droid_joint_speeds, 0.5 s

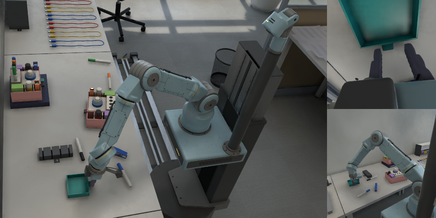R joints -13 52 19 94 -48 38 49, 597 242 36, 17 0 -98, -4 -100 0, 40. Torso joints 476. Base. Camera 774 1123 1313, -32 -67 -67, -95 28 16

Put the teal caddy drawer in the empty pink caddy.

[-0.01, 0.06, -0.04, -0.01, -0.01, -0.06, 0.04, 0.45, 0.000, 0.000, 0.000, 0.000]
